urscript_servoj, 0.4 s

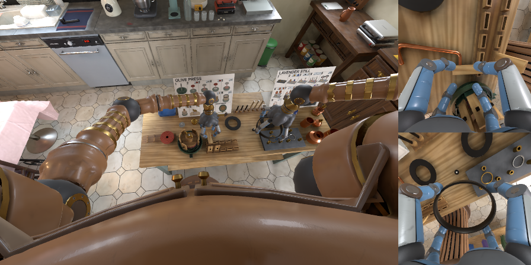R joints 80 105 -131 129 74 -49 -146, 421 -464 1022, 0 0 -100, -96 -27 0, 140, tips 0 -79 179, 79 0 179, 0 80 179, -80 0 179. L joints 10 58 -100 80 78 -78 120, 498 -126 864, -31 -4 -95, -65 -72 24, 66, tips 0 43 179, 42 0 179, -1 -43 179, -43 0 179. Torso joints 521. Base. Camera 97 -11 1743, 42 -4 -91, -11 -99 0
servoj([1.3935, 1.8248, -2.2868, 2.2554, 1.2886, -0.8615, -2.5411]) # right
rq_move(72) # right
set_thumb([0.000, -0.079, 0.179]) # right
set_index([0.079, 0.000, 0.179]) # right
set_middle([0.000, 0.080, 0.179]) # right
set_ring([-0.080, 0.000, 0.179]) # right
servoj([0.1712, 1.0148, -1.7522, 1.3980, 1.3542, -1.3696, 2.0894]) # left
rq_move(168) # left
set_thumb([0.000, 0.043, 0.179]) # left
set_index([0.042, 0.000, 0.179]) # left
set_middle([-0.001, -0.043, 0.179]) # left
set_ring([-0.043, 0.000, 0.179]) # left
set_torso([0.521])
set_base([0.000, 0.000, 0.0000])

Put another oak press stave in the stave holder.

servoj([1.3941, 1.8260, -2.2860, 2.2558, 1.2902, -0.8613, -2.5422]) # right
rq_move(92) # right
set_thumb([0.000, -0.060, 0.177]) # right
set_index([0.045, 0.003, 0.174]) # right
set_middle([0.000, 0.044, 0.175]) # right
set_ring([-0.044, 0.004, 0.174]) # right
servoj([0.1386, 1.0137, -1.7575, 1.3673, 1.3460, -1.3824, 2.0958]) # left
set_middle([-0.001, -0.044, 0.179]) # left
set_ring([-0.043, -0.001, 0.179]) # left
